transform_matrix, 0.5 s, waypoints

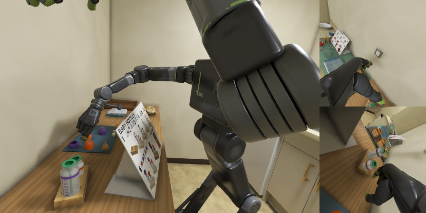R 572 -170 953, 37 -8 -93, 15 99 -3, 33, tips 15 13 124, 15 80 125, 6 43 74, -9 40 65, -22 39 59. L 546 189 1405, 54 -61 -58, -69 -71 12, 96, tips 15 12 123, 21 -106 124, 4 -106 125, -13 -107 122, -28 -104 102. Base. Camera 474 530 1300, -33 -91 -26, -94 32 9
right matrix: -0.919 0.146 0.367 0.572 0.125 0.989 -0.081 -0.170 -0.374 -0.028 -0.927 0.953; gripper: 0.033; thumb: 0.015 0.013 0.124; index: 0.015 0.080 0.125; middle: 0.006 0.043 0.074; ring: -0.009 0.040 0.065; little: -0.022 0.039 0.059
left matrix: 0.486 -0.690 0.536 0.546 -0.339 -0.714 -0.612 0.189 0.805 0.116 -0.581 1.405; gripper: 0.096; thumb: 0.015 0.012 0.123; index: 0.021 -0.106 0.124; middle: 0.004 -0.106 0.125; ring: -0.013 -0.107 0.122; little: -0.028 -0.104 0.102
base: 0.000 0.000 0.000

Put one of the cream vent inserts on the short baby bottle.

right matrix: -0.700 0.661 0.272 0.514 0.613 0.751 -0.246 -0.326 -0.367 -0.006 -0.930 0.932; ring: -0.010 0.040 0.065; little: -0.021 0.039 0.059
left matrix: 0.487 -0.690 0.536 0.546 -0.338 -0.715 -0.613 0.189 0.805 0.117 -0.581 1.405
